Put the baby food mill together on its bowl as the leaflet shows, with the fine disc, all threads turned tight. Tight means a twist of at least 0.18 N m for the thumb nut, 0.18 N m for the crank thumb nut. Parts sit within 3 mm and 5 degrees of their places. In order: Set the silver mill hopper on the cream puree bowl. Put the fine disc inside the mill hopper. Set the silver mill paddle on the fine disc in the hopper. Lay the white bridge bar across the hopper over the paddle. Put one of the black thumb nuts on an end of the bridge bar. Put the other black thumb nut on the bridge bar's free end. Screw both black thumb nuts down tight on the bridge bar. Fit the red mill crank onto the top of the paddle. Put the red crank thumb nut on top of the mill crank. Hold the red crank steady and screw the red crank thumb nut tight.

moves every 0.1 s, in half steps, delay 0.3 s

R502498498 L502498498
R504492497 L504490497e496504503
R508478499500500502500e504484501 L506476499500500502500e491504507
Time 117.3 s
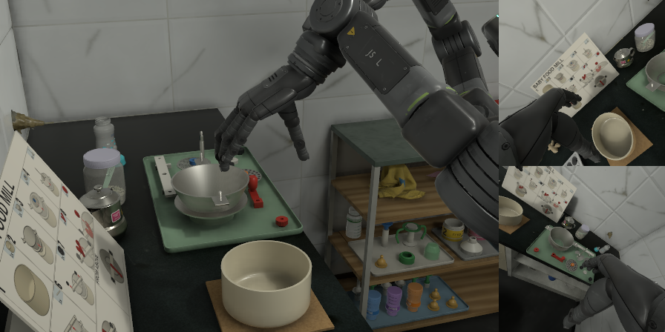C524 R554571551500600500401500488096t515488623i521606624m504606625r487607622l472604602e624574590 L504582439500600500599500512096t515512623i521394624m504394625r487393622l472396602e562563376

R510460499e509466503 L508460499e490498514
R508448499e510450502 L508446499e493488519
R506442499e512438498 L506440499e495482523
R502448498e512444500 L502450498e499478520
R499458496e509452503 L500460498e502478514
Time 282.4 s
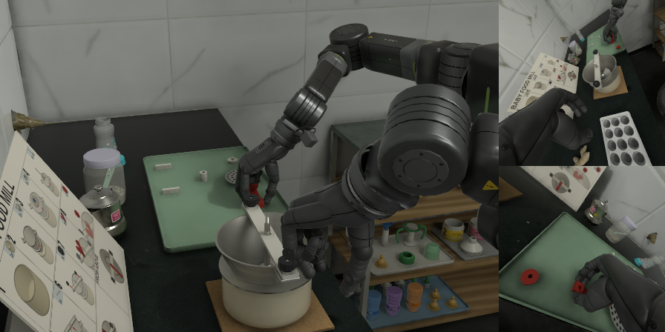C524 R503643522500600500402500482018t515529625i524562625m506562626r490540566l478539559e561576595 L521592379500600500565500424033t515477624i524430625m506430625r490460566l479461560e608562344

Rt502519495i499493498m499491497
R502488500t502517495m499490496r500500497l501500497
R502468500i499492497r500500497
R500442498t501516495l500500498
R500418498r500500497l500500498
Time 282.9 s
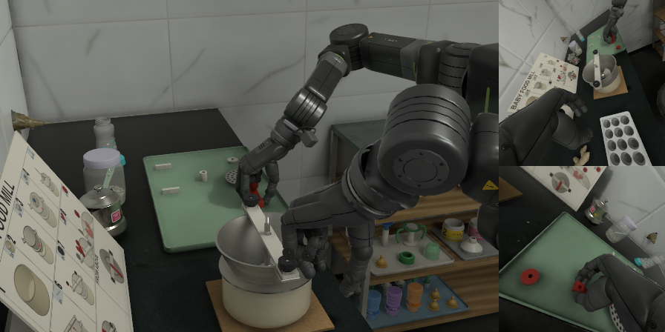C524 R503643522500600500402500482015t515531624i524561625m507561625r490540563l479539557e561576595 L521592379500600500565500424033t515477624i524430625m506430625r490460566l479461560e608562344

R502404482500506500500
R504406458500512500500i499493498r500501497l500501498
R506420430500520500500e432464442
R505430402500530500500e405456409
R505436386502536500500r499501499l500501499e395452381
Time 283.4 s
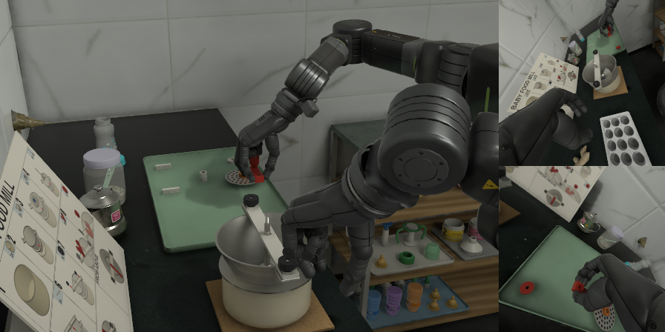C524 R503625519500600500401500485015t515531624i524561625m506560626r491540559l479539553e562573596 L521592379500600500565500424033t515477624i524430625m506430625r490460566l479461560e608562344

R505438380502536500500e403452363
R505440382500536500500e423448359
R507440382500536500500r500502499l500501499e443446354
R509446384500534500500e465432350
R507454384500532500500e489418352
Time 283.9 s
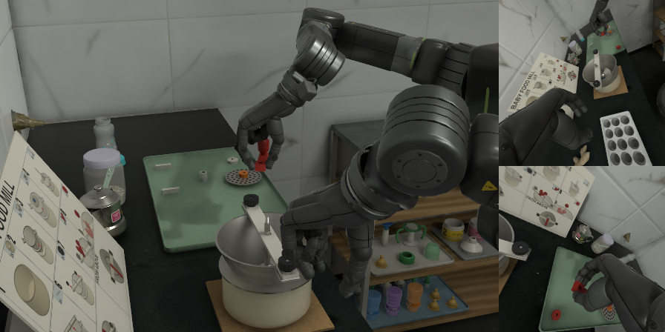C524 R503607492500600500401500513015t516531624i524561625m506560626r490541557l478541552e539562571 L521592379500600500565500424033t515477624i524430625m506430625r490460566l479461560e608562344

R505464390500528500500e509418360
R507476394500524500500e513450366
R505488398500522502500e511486376
R505496402498520500500e513504382
R505502414498516500500
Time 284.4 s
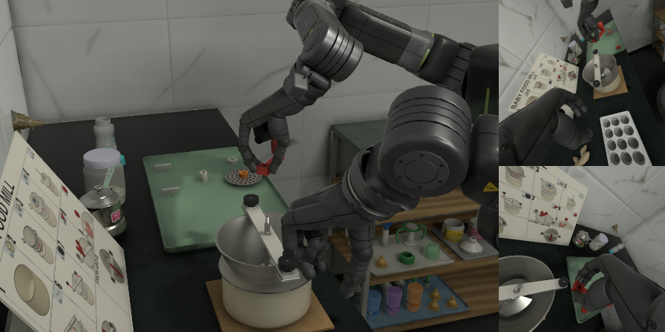C524 R504596461501600501409500542015t516531624i524561625m506560626r490543556l478542551e532543533 L521592378500600500565500424033t515477624i524430625m506430625r490460566l479461560e608562344

R506508432500512500500
R504516456500508502500
R502526480498504502500
R500524498
R500512504
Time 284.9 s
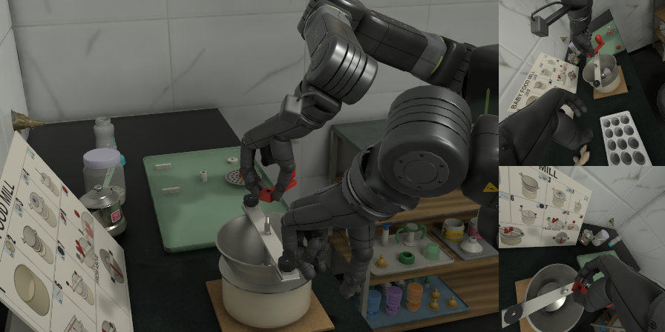C524 R505596438501600501417500555015t516531624i524561625m506560626r490543556l478542551e536543504 L521592378500600500565500424033t515477624i524430625m506430625r490460566l479461560e608562344

hold
hold
hold
R502508504502498498500
R500518506506494496500
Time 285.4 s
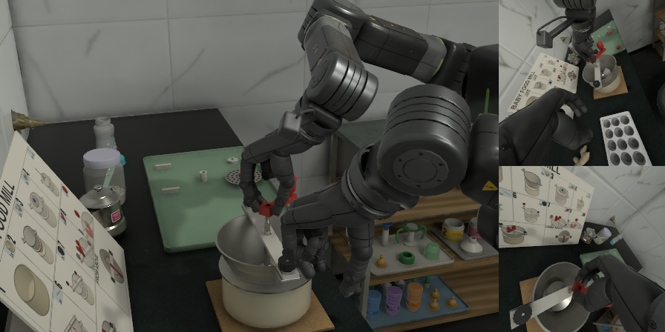C524 R505601437500600500417500556015t516531624i524561625m506560626r490543556l478542551e535546501 L521592379500600500565500424033t515477624i524430625m506430625r490460566l479461560e608562344

hold
Rt500516495m499490495
hold
hold
R500496504
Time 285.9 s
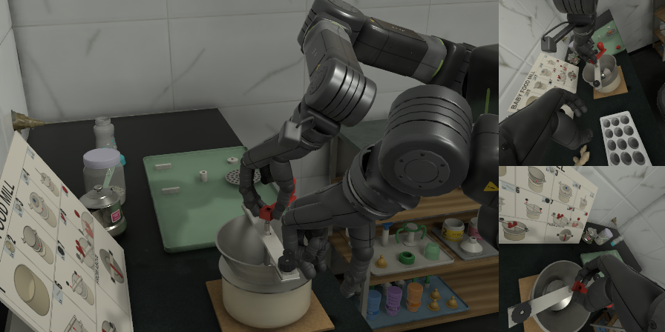C524 R505603437502600503416500554015t516530624i524561625m506560625r490543556l478542551e535547501 L521592379500600500565500424033t515477624i524430625m506430625r490460566l479461560e608562344

R502488504
R502488504
hold
R502496502
hold
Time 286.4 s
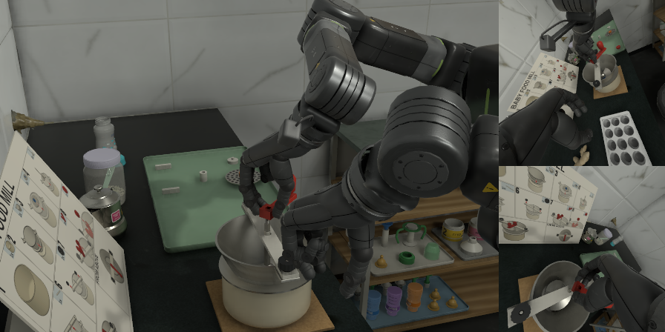C524 R505602437502600503416500554015t515530624i524560625m506560625r490543556l478542551e535547501 L521592379500600500565500424033t515477624i524430625m506430625r490460566l479461560e608562344

hold
R500506502498500500500
R500512504496500500500
R500510504496500500500
Rt499517495m500491496
hold
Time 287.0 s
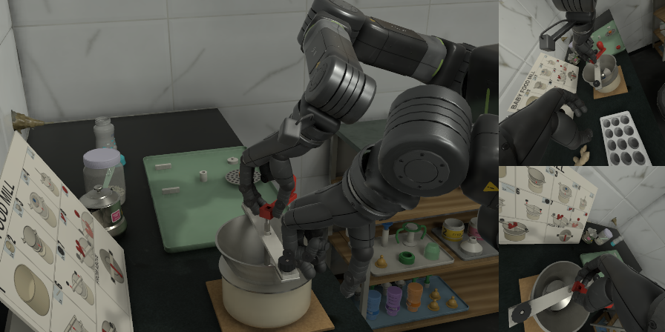C524 R505602437502600502416501554015t515530624i524560625m506560625r490543556l478542551e535547501 L521592379500600500565500424033t516477624i524430625m506430625r490460566l479461560e608562344

hold
R502496502
R502488504
R502488504
hold
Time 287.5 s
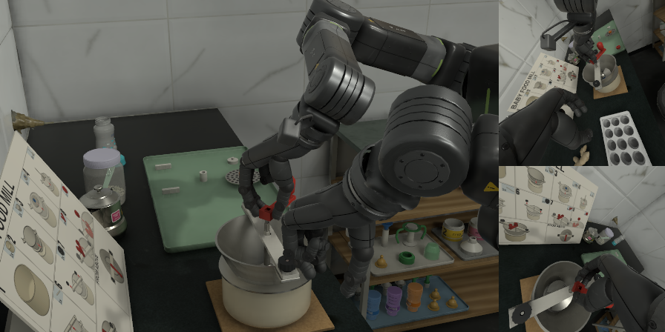C524 R505603437502600501416501554015t515530624i524560625m506560625r490543556l478542551e535547502 L521592379500600500565500424033t515477624i524430625m506430625r490460566l479461560e608562344

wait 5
R500498504
hold
hold
hold
R502506502500502500500
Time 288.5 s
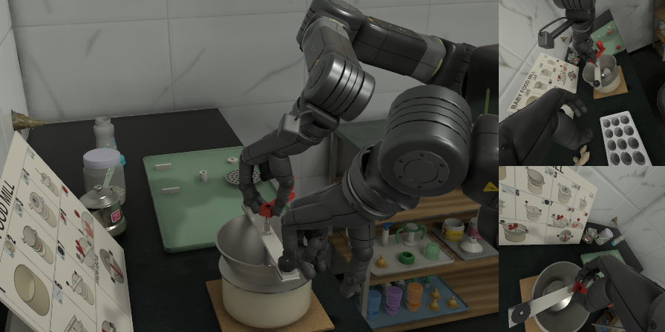C524 R505601437502600501416501554015t514530624i524560625m506560625r490543556l478542551e535547502 L521592379500600500565500424033t515477624i524430625m506430625r490460566l479461560e608562344

R500512502500504502500e502502492
hold
R500500502500502500500
R502500504t501517495
hold
R502500504
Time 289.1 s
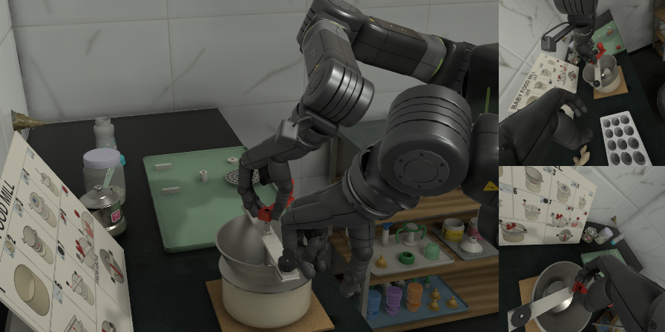C524 R505603437501600501417501555015t514530624i524560625m506560625r490543556l478542551e535547501 L521592379500600500565500424033t515477624i524430625m506430625r490460566l479461560e608562344

R502508502
R502514502
R504512502
hold
hold
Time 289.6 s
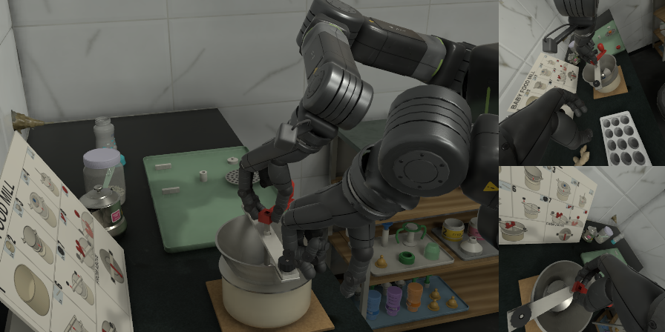C524 R505605437502600501417501556015t514530624i524560625m506560625r490543556l478542551e535547501 L521592379500600500565500424033t515477624i524430625m506430625r490460566l479461560e608562344

hold
R500506504
R500516504
R502514502
hold
Rt502517495m500490496
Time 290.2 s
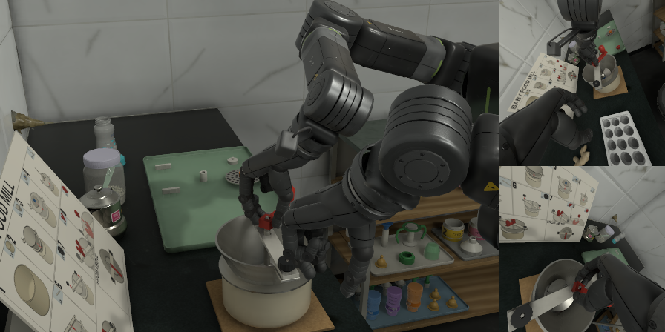C524 R505607437502600501417501556015t514530624i524560625m506560625r490543556l478542551e534549501 L521592379500600500565500424033t515477624i524430625m506430625r490460566l479461560e608562344

hold
Rt501513497i499495499m500492497
Rt500505499i500498500m499497499
Rt499500500i500501500m499500500
Rt499499500m499501500
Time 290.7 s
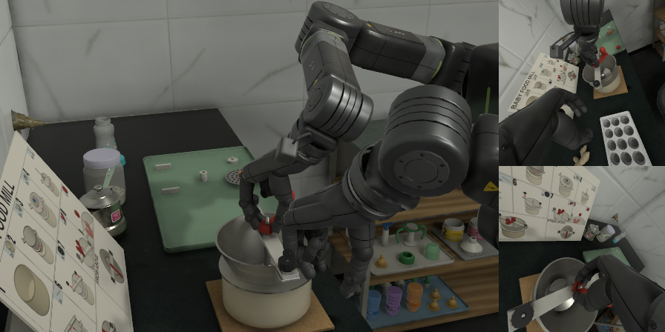C524 R505609437502600501417501556015t515530624i524560625m507560625r490543556l478542551e534550501 L521592379500600500565500424033t515477624i524430625m506430625r490460566l479461560e608562344

Rt500498500i500502500m500502500
Rt500498500i500503500m500502500
Rt500495500i500506500m500507500r500499501l500499501
Rt500495500i500508500m500509500r500499502
Rr500498506l501498505
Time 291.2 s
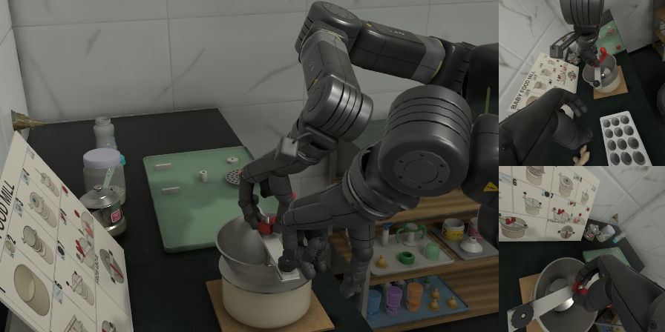C524 R505608437502600501417501556019t514528625i524562625m506562626r490543556l478542551e534550501 L521592379500600500565500424033t515477624i524430625m506430625r490460566l479461560e608562344

Ri500504500r500499504l501499503
Rt501500500l501499506
Rr500498503
Rr500498503l500499504
Rr500499503
